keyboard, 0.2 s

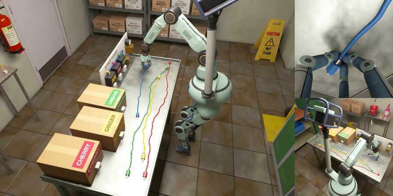R -26 1137 1585, -4 99 12, -99 -5 14, 15, tips 0 -20 147, 5 3 148, -18 10 147. Base. Camera 1154, 0 69 72, 100 0 0

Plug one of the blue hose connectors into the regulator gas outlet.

> x14 thumb 0 11 -4 index -11 -6 -10 middle 15 -8 -8
